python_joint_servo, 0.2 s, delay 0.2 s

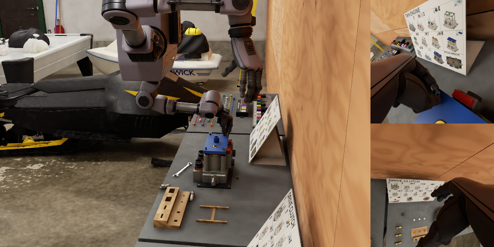R joints 1 118 97 -71 82 -137, 376 -457 1452, -40 23 -89, 71 -54 -46, 96, tips 15 -12 123, 26 105 124, 5 106 125, -16 106 122, -40 102 103. L joints -28 4 114 -31 -72 71, 278 375 991, -1 0 -100, -46 -89 1, 5, tips 15 -35 125, 21 -57 125, 5 -52 124, -12 -41 58, -27 -38 53. Torso joints 698. Base. Camera 432 -1629 1753, -17 93 -33, 99 17 -2
right.servo_j([0.012, 2.064, 1.696, -1.230, 1.431, -2.398])
right.gripper.move(0.096)
right.move_thumb(0.015, -0.012, 0.123)
right.move_index(0.026, 0.105, 0.124)
right.move_middle(0.005, 0.106, 0.125)
right.move_ring(-0.016, 0.106, 0.122)
right.move_little(-0.040, 0.102, 0.103)
left.servo_j([-0.480, 0.066, 1.988, -0.541, -1.258, 1.231])
left.gripper.move(0.005)
left.move_thumb(0.015, -0.035, 0.125)
left.move_index(0.021, -0.057, 0.125)
left.move_middle(0.005, -0.052, 0.124)
left.move_ring(-0.012, -0.041, 0.058)
left.move_little(-0.027, -0.038, 0.053)
torso.move(0.698)
base.move(0.000, 0.000, 0.000)

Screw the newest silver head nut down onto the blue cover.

right.servo_j([0.011, 2.066, 1.695, -1.230, 1.430, -2.398])
left.servo_j([-0.690, 0.444, 2.082, 0.022, -0.769, 0.539])
left.gripper.move(0.000)
left.move_thumb(0.016, -0.050, 0.119)
left.move_index(0.020, -0.050, 0.123)
left.move_middle(0.005, -0.049, 0.123)
left.move_ring(-0.012, -0.043, 0.056)
left.move_little(-0.027, -0.040, 0.051)
